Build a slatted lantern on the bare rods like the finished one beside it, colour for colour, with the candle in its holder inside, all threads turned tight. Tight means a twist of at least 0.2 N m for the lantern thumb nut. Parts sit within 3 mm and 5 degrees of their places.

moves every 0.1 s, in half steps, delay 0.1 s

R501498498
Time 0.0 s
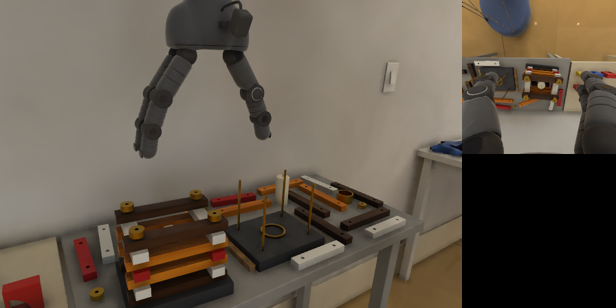C518 R494529361501600500412501452152t500408677i515590678m485590678e586428420

hold
Re497500505
R503500499e494496508
Re493492510
Re490490511
Re489486512
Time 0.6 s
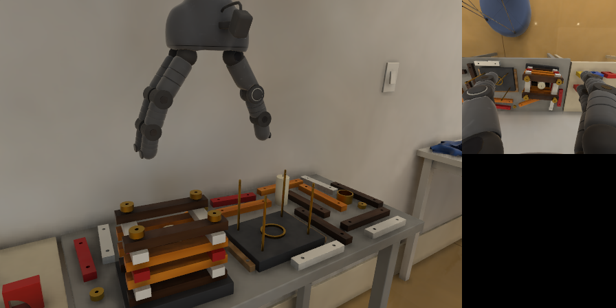C518 R495529361501600500412501452152t500408677i515590678m485590678e585427421

Re486484513
R501500498e486484513
Re486484513
Re486484513
Re486484513
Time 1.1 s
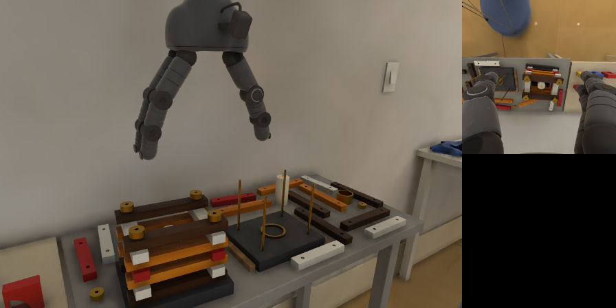C518 R494529361501600500412501452152t500408677i515590678m485590678e582422424

Re486484513
Re487482511
R502498496e488486510
Re491488509
R501496498e492490507
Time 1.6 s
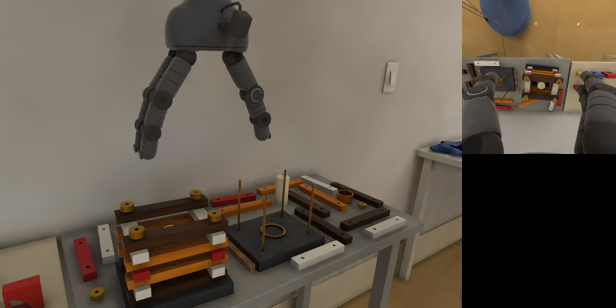C518 R494529361501600500412501452152t500408677i515590678m485590678e578416427

Re495494506
R503496499
hold
hold
hold
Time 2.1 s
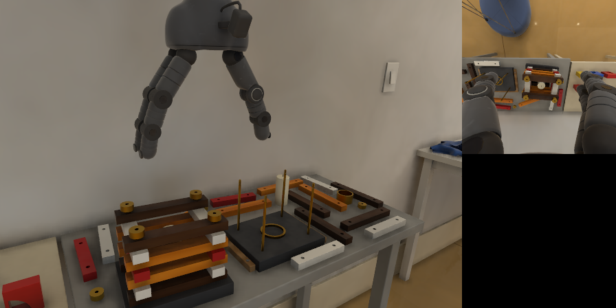C518 R494529361501600500412501452152t500408677i515590678m485590678e577415427

hold
R502498501
R504498505 B499501501
R507498508500502500500 B499503503
R509498514 B498504505
R510498519500502500500 B497505506
R512498524500504500500 B497506507
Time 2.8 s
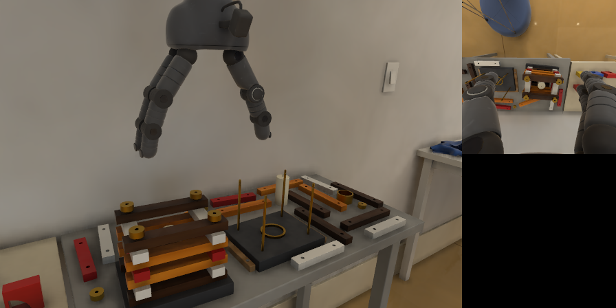C518 R495529361501600500412501452152t500408677i515590678m485590678e577415428

R515496528 B497507509
R518498534500504500500 B496508510
R521498538502506501500 B495509511
R522498541502506501500e525494531 B494510513
R523496543501506498500e528494533 B494510514
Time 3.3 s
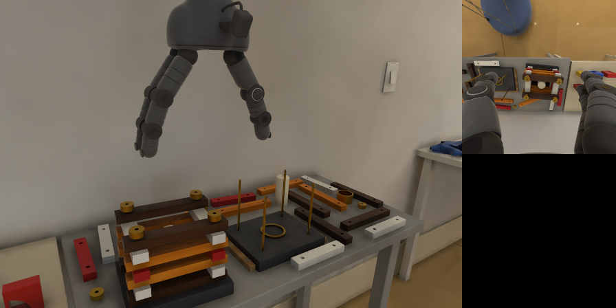C518 R495529362500600500412500452152t500408677i515590678m485590678e576416430

R524498546501506498500e530500538 B494511514
R525500551500506500500e533504542 B493513515
R525498556500506500500 B493513516
R528498555500506500500 B493513517
R529496558500506500500 B493514518
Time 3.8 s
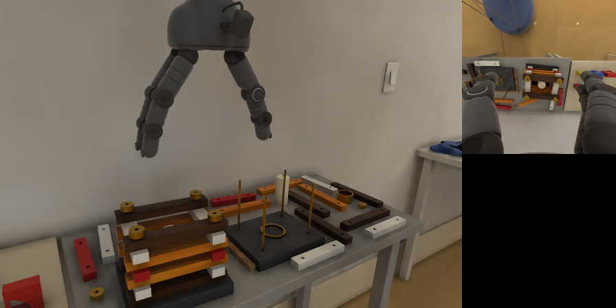C518 R495529362500600500412500452152t500408677i515590678m485590678e575415431

R531496559501506498500 B492515518
R528498559501508498500e540498541 B492515518
R529498558501508498500e543498543 B492515518
R530498560502508501500e545502544 B492515519
R531500561502508501500e544504545 B492514519
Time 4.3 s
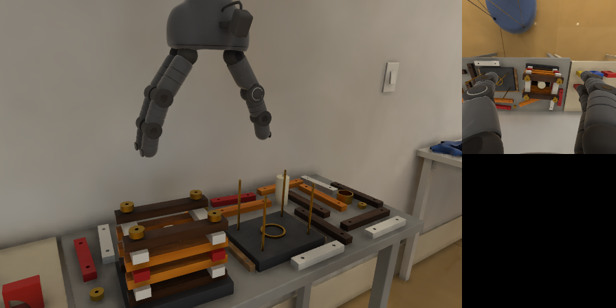C518 R495529362501600500412500452152t500408677i515590678m485590678e573415433

R530498560501508498500e543504543 B492514518
R529496558501506498500e542504542 B492515518
R527498557501506498500e542504540 B492514518
R526498554500508500500e542504540 B493514517
R529500553500508500500 B493513516
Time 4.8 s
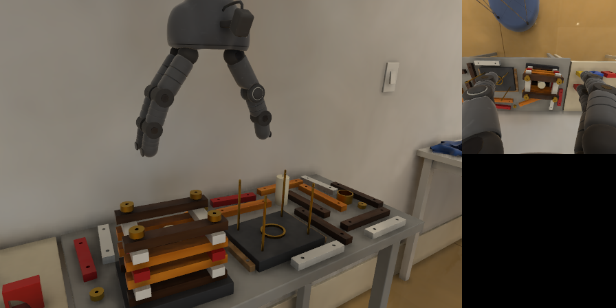C518 R495529362501600500412501452152t500408677i515590678m485590678e573416433

R525498551503506499500 B493513515
R524498549503506499500 B493512515
R521498542500506500500 B494511514
R520498540500504500500e535504527 B495510513
R518498539501504498500e532500521 B495510512
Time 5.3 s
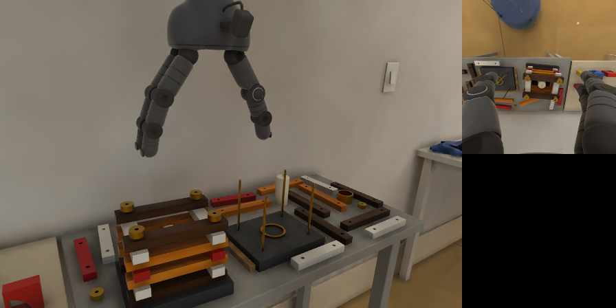C518 R495529362500600500412500452152t500408677i515590678m485590678e574417433

R517498533501504498500 B495509511
R515498528500504500500 B496507509
R513498523502504501500 B497506508
R512498520 B497505507
R507498513 B497504505
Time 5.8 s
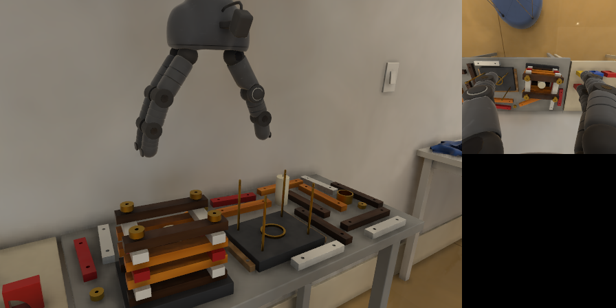C518 R495529362500600500412500452152t500408677i515590678m485590678e574418432

R504498509500502500500 B498503504
R503498504 B499502502
R502498501
hold
hold
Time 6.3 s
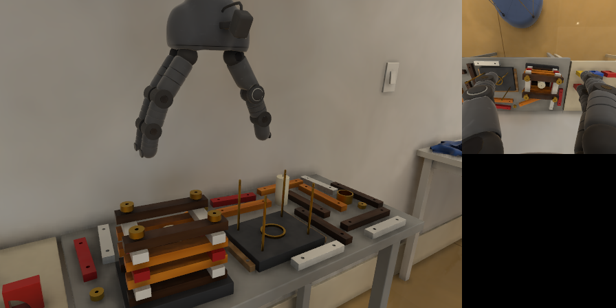C518 R495529362500600500412500452152t500408677i515590678m485590678e574418432

hold
R501498498500498500500t500501500i500499500m500499500
R508504506500490500500t500509500i500491500m500491500e516486499
R518510518500478500500t500512500i500488500m500488500e531470496
R532516534502460501500t500511500i500489500m500489500e545482514
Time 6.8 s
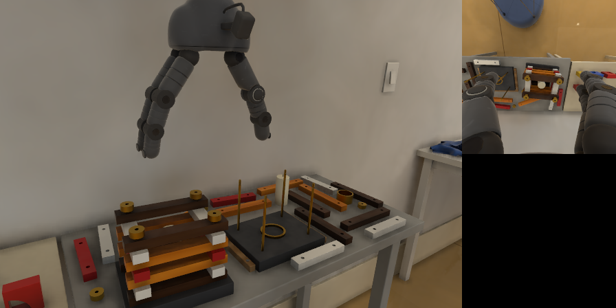C518 R496530363500600500415500447149t500413677i515585679m485585679e577414431

R544524550502444501500t500509499i500490499m500490499e552504534
R551530558500436500500t500507500i500489500m500489500e558512541
R552532561500434500500t500506500i500489500m500489500e559514542
R552532561500432500500t500506500i500489500m500489500e560516540
R550532560502430501500t500507500i500489500m500489500e561518538
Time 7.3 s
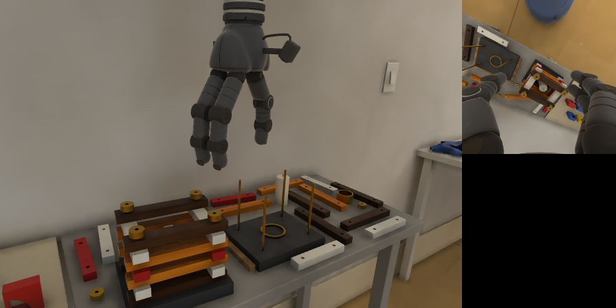C518 R507537376500600500450500414121t500426677i515569678m485569678e590415439

R552532561503432499500t500507500i500489500m500489500e560520536
R552530561503432499500t500508500i500489500m500489500e563528539
R552530561503432499500t500508500i500488500m500488500e564542546
R552532561503432499500t500509500i500488500m500488500e565540545
R552534561501432498500t500509500i500488500m500488500e565532536
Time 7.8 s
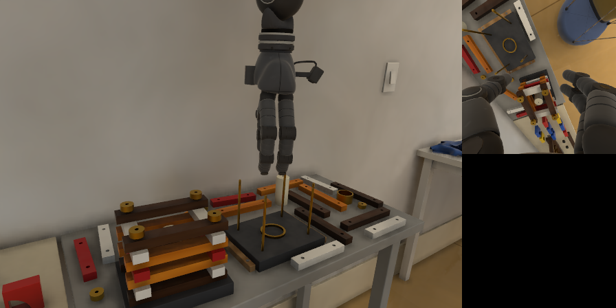C518 R521546394500600500513500401094t500437677i515553678m485553678e607422450

R552530561503432499500t500509500i500488500m500488500e568526530
R552530561502432501500t500509500i500488500m500488500e571528528
R552530561502432501500t500510500i500488500m500488500e571528523
R554532562503432499500t500511500i500488500m500488500
R552532561503432499500t500512500i500494500m500494500
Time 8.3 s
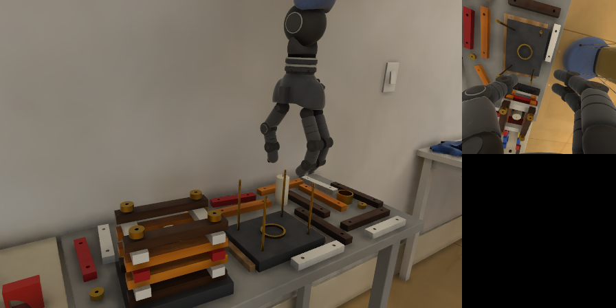C518 R536555411499600499570500429063t500450677i515535678m485536678e626430458

R552532561503432499500t500512500i500495500m500495500e569534520
R552534561503432499500t500513500e568534517
R550544560503432499500t500503499i500497499m500497499e563538517
R549560557503434499500t500511496i500490497m500490497e562558523
R546574551503442499500t500503499i500498499m500498499e552568525
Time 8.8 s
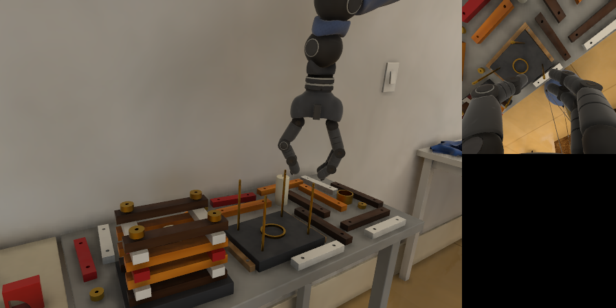C518 R550566428500600499599500485038t500467677i515527678m485527678e644439462

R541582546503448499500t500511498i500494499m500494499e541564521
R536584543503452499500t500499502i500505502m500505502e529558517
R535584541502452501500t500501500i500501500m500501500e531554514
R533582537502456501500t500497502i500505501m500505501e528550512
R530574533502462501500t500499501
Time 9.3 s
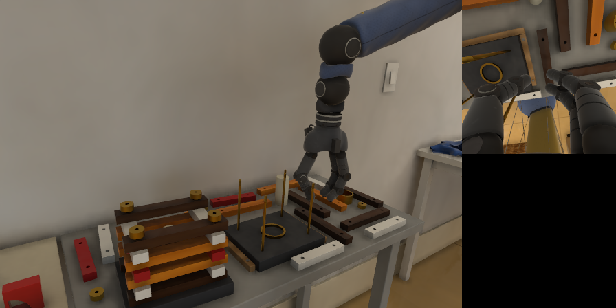C518 R561589441500600499594500535029t500473676i515524678m485524678e654455467

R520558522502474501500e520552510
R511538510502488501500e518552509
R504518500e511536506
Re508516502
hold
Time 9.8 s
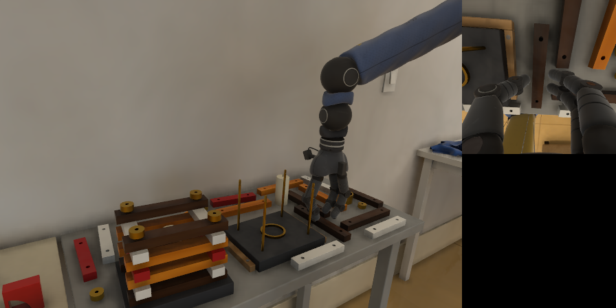C518 R566603447500600500585500553033t500472677i515527678m485527678e658466470

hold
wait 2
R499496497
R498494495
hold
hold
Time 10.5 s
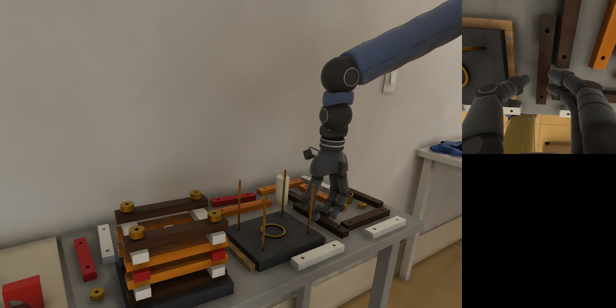C518 R566603447500600500585500553033t500472677i515527678m485527678e658466470

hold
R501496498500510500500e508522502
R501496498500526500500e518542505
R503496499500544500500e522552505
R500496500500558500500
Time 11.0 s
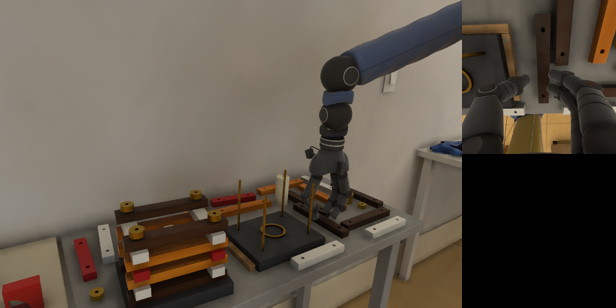C518 R566603447500600500591500541033t500472677i515527678m485527678e660470470

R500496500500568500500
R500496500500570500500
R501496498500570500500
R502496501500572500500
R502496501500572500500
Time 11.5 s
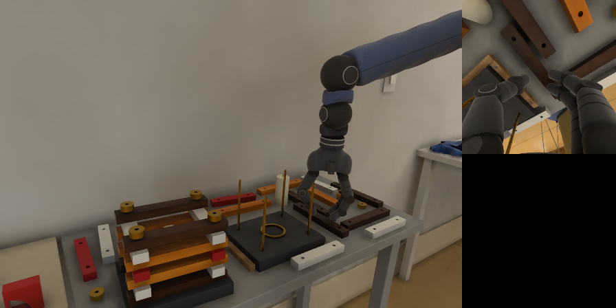C518 R566602447500600500598500479033t500472677i515527678m485527678e663476471

R500498500500572500500e504506500
R500498500500570500500
R500496500500570500500
R503496499500572500500e509506500
R502496501500572500500
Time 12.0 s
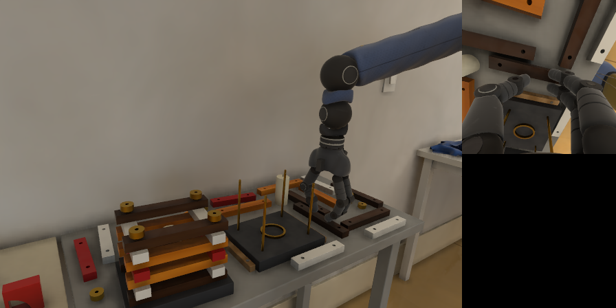C518 R566602448500600500563500422033t500472677i515527678m485527678e664478471

R500496500500572500500
R500498500500570500500e504508500
R501498498500570500500
R501496498500572500500e503494499
R503496499500572500500
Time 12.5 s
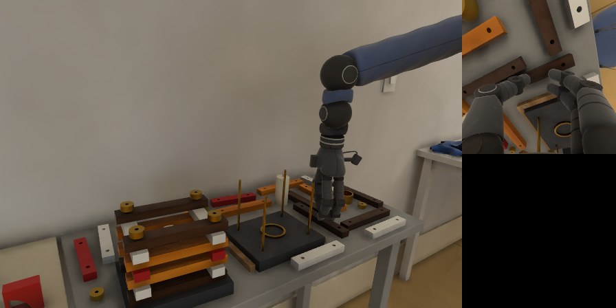C518 R567602449500600500500500400033t500472677i515527678m485527678e664479471

R500496500500570500500e503500499
R500498500500570500500
R500496500500570500500
R500496500500570500500e509506500
R502498501500564500500
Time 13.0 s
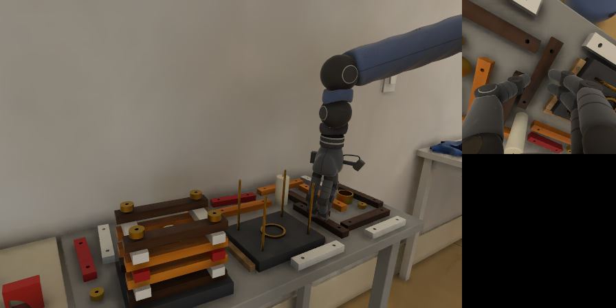C518 R567602449500600500438500422033t500472677i515527678m485527678e665479471

R501498498500550500500
R501498498500534500500
R501496498500516500500
hold
hold
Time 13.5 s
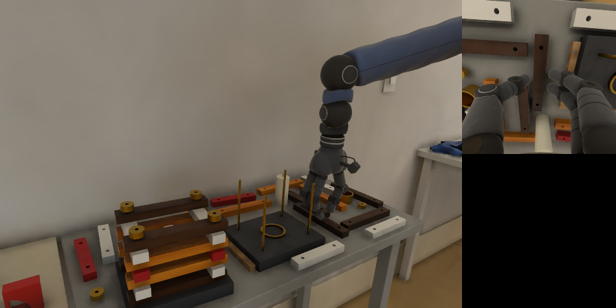C518 R567602450500600500415500447033t500472677i515527678m485527678e665480471

hold
R499512497e497502501
R499526497t500505500i500496500m500496500
R499528497
R501522498t500505500i500495500m500495500
R501512498t500505500i500495500m500495500
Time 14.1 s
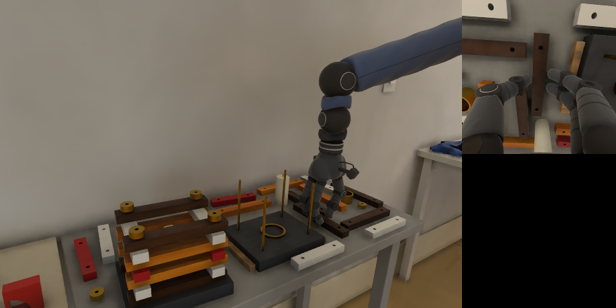C518 R567607450500600500415500447027t500475677i515525678m485525678e664481471

Ri500495500m500495500
Rt500506498i500496499m500496499
Rt500516493i500489496m500489496
R501496498t500522490i500485494m500485494
R499482497t500519492i500486495m500486495
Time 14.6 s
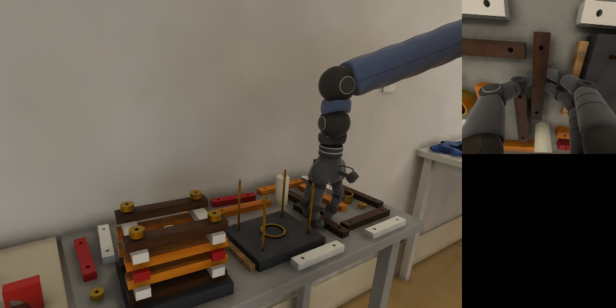C518 R567609450500600500415500447021t500478676i515522678m485522678e664482471

R497464496t500519493i500485495m500485495
R497440494502494501500
R492418489502488501500e512468495
R486404484500480500500e501454494
R481400479499474497500t500517493i500486495m500486495
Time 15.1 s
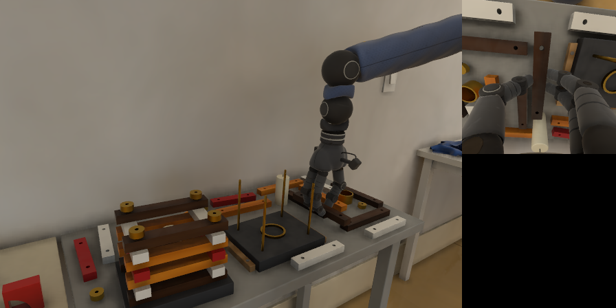C518 R566597449499600500418500443020t500479676i515522678m485522678e666477470

R478398477501468498500
R474400476501464498500
R469410468501456498500i500487495m500487495e475452496
R463424463501448498500e463446494
R458450458501440498500e449430490
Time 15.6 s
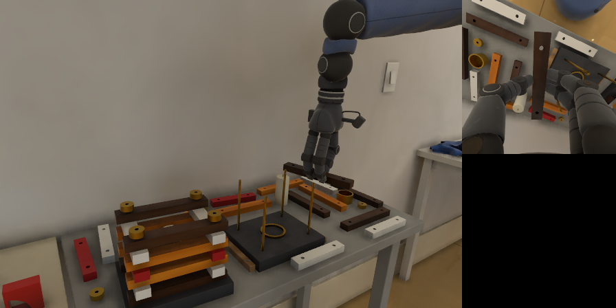C518 R560571443499600501440500420020t500479676i515522678m485522678e661464469

R456474455499436497500e443416484
R453488456500434500500e440438485
R455494456500434500500e447468493
R457498457500434500500e445484497
R458498456500436500500e445488497
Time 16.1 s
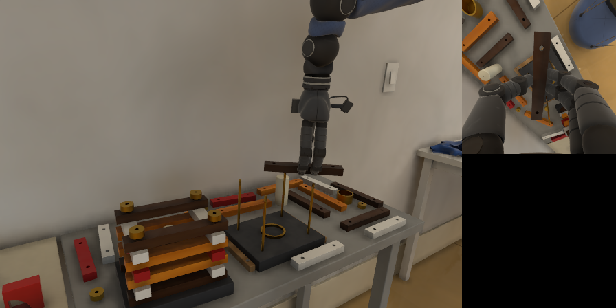C518 R548564432500600501496501400020t500479676i515522678m485522678e645447465

R459496457502438501500e448490496
R460496459501442503500e455492495
R469498468499456502500
R481498479500472500500
R492496489500486500500
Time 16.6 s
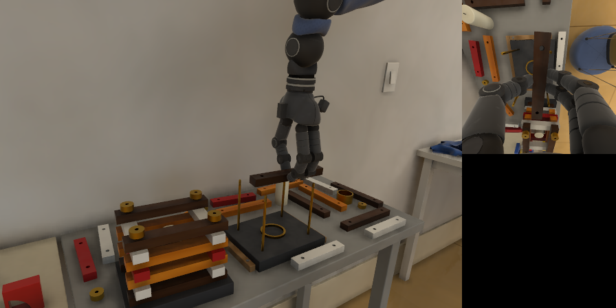C518 R537564422499600501548501412020t500479676i515522678m485522678e630442464

hold
hold
R507502486
R513506475
R514508473
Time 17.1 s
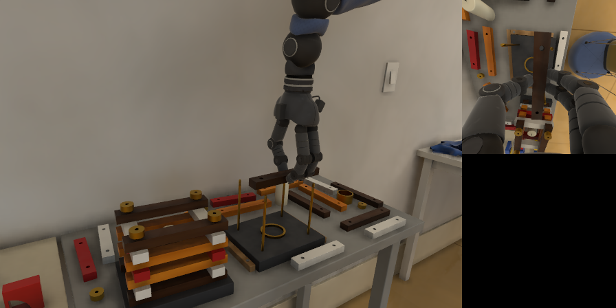C518 R537565420499600501554501416020t500479676i515522678m485522678e628442464

R511510479i500486495m500486495
R506514488
R503516495
R499524497
R499532497e494522508
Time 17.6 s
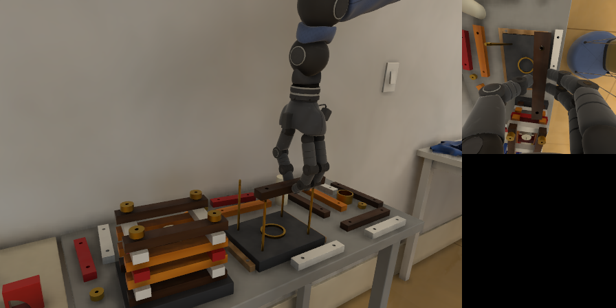C518 R539569417499600501554501416020t500479676i515522678m485522678e627445464

R499546497496500498500e491528509
R500560500495500497500e487540511
R500572500496500498500e484550514
R500578500e481554515
R499578497e482552513
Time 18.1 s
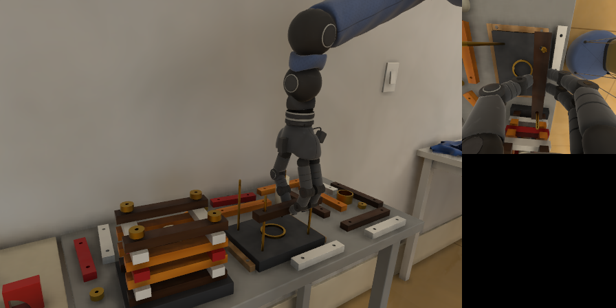C518 R539583417501600498553498416020t500479676i515522678m485522678e623453467

R499570497t500513495i500489496m500489496e486546511
R501550498t500504499i500496499m500496499
R501530498t500499500i500501500m500501500
R501512498t500498500i500502500m500502500
Rt500496500i500503500m500503500
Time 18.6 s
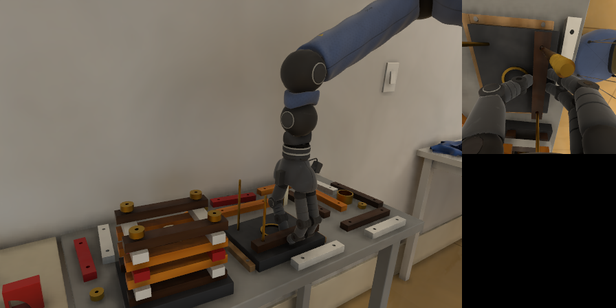C518 R539600417501600498553498416022t500478676i515523678m485523678e618463469

Rt500495501i500503500m500503500
Rt500494501
hold
R499498497t500493502
R501486498t500492502
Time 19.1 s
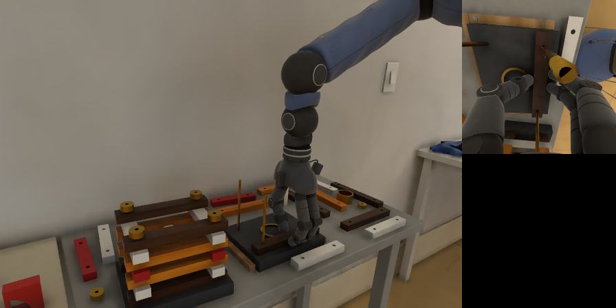C518 R539600417501600499554498416027t500477675i515527678m485527678e618463469

R501468498t500492502
R502438501498496499500t500497500
R504414505500494500500t500501500e534452491
R504400509500492500500e540440487
R505396512501488498500e542444488
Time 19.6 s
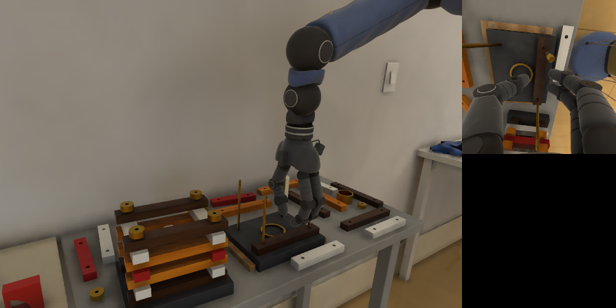C518 R539586418500600498556498417034t500470677i515527678m485527678e623456468

R507396517501484498500e545450487
R510406525501480498500e548458489
R517440549501462498500e555476494
R527476575501442498500e560500502
R532496586502434501500e563510503
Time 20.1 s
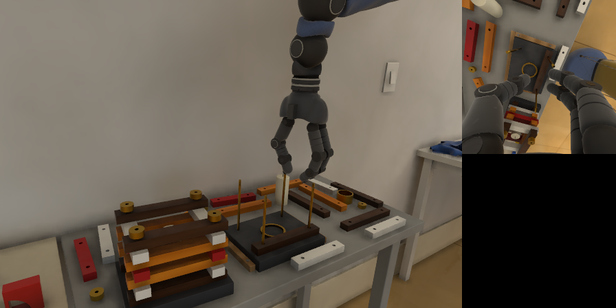C518 R543565428501600499575498434033t500472677i515527678m485527678e636444464

R531500588502434501500
R530504585503432499500
R529514583504432500500
R530534581504436502500e538526504
R529552578502440501500e530530507
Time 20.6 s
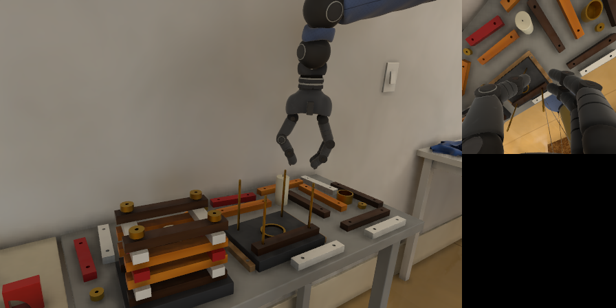C518 R551567452501600499600499492033t500472677i515527678m485527678e651447465

R526562576502442501500e522538509
R525564574504444502500e525554513
R527570570504446502500e526566516
R523572564502450501500e518558514
R517578545502464501500e499546511
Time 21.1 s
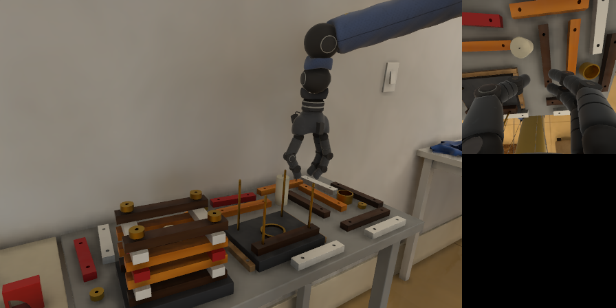C518 R558586472500600499590500543033t500472677i515527678m485527678e658458468

R508578524504480502500
R501562507504490502500e494546511
R501540498e500546509
R502518496e506534505
R502504496
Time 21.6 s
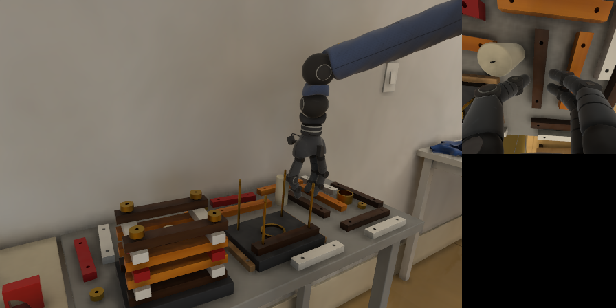C518 R560603478500600500583500556033t500472677i515527678m485527678e658471471

hold
hold
R498510495e498524504
R498522495500502500500t500505500i500495500m500495500e502538505
R500526496t500506500i500494500m500494500e502538505
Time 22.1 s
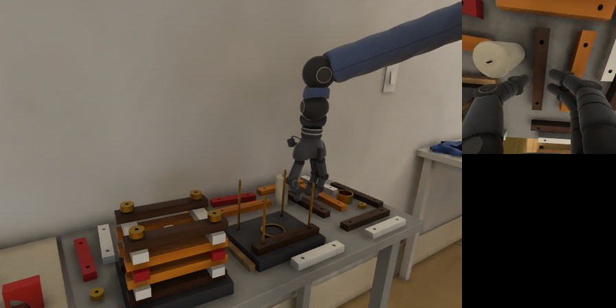C518 R560604477500600500583500556033t500472677i515527678m485527678e659473471

R501522498t500506500e498524504
R502512496t500502500i500498500m500498500e495510502
Rt500506497i500496498m500495498
Rt500514494i500490496m500490496
Rt500519492i500486495m500485495
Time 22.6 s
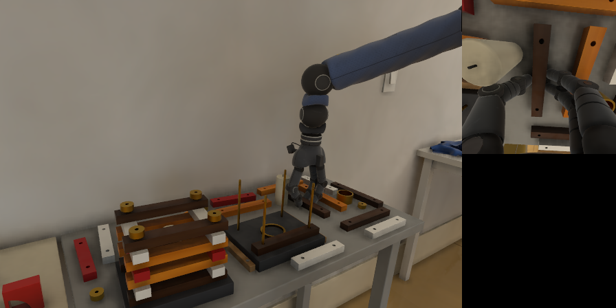C518 R560609477500600500584500555022t500477676i515522678m485522678e658477472

R501494498t500520491i500484494m500484494
R499480497t500521491i500483494m500483494
R499464497t500522491i500482494m500482494
R499438497i500482493m500482493
R498418495500502500500
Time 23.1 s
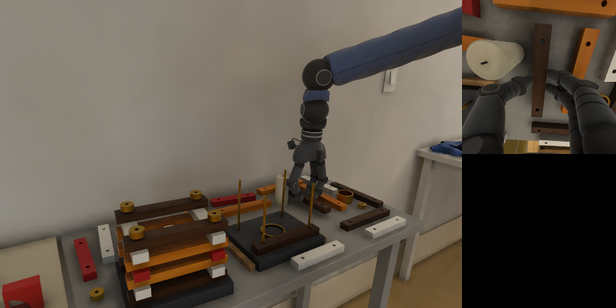C518 R560604477499600500584500555020t500479676i515521678m485521678e659476471

R494404490500508500500e506462492
R484400483498518499500
R468404470498534499500
R457414457499548497500e465462498
R451422452499558497500e452442493
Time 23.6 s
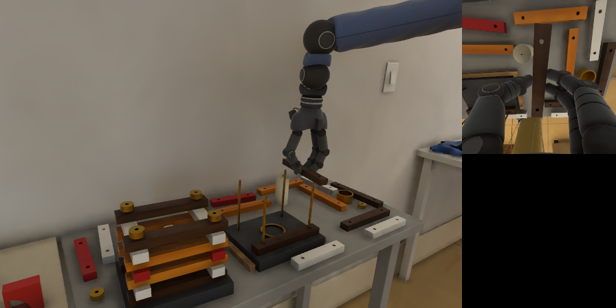C518 R555579473499600500593501538020t500479676i515521678m485521678e661467469

R446426447500562500500e448442491
R445442445500564500500e451462495
R445462445497564501500e443464493
R443480446497566501500e441462492
R443490446499566502500e437476495
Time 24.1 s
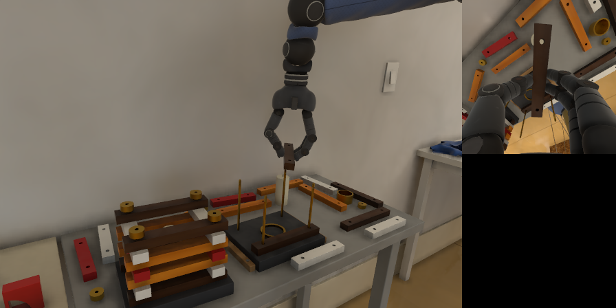C518 R540565459499600500598501479020t500479676i515521678m485521678e647453467

R445498445500566500500e437496499
R445498445499566502500e437506499
R446496447499564502500e440506498
R451496452499558502500t500521492i500483494e445502497
R461498462499544502500
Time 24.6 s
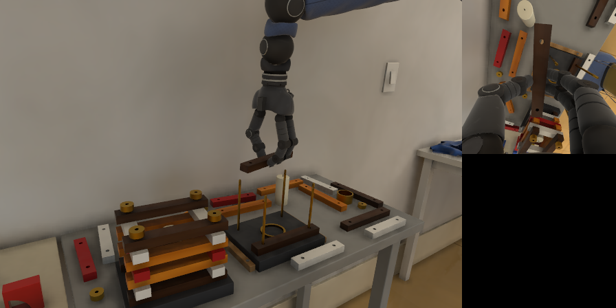C518 R524565444499600501564501424020t500479676i515521678m485521678e626449466

R475496474499530502500
R489496486
R498498495500504500500t500520492i500484494m500483494
hold
Rt500519492m500484494
